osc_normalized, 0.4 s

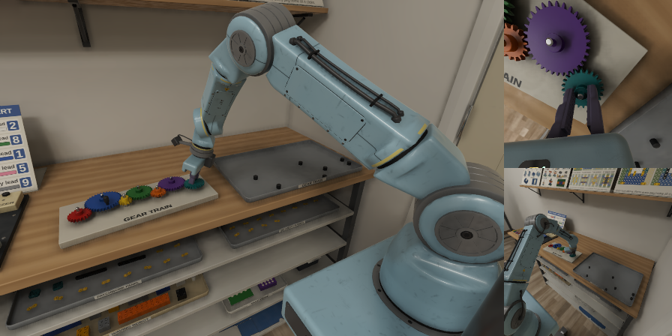R 653 230 55, 20 22 -95, 76 -65 0, 19. Camera -67 413 455, 78 -42 -45, -47 -88 1

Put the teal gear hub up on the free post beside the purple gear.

[0.007, -0.009, -0.004, 0.004, 0.000, 0.001, 0.20]
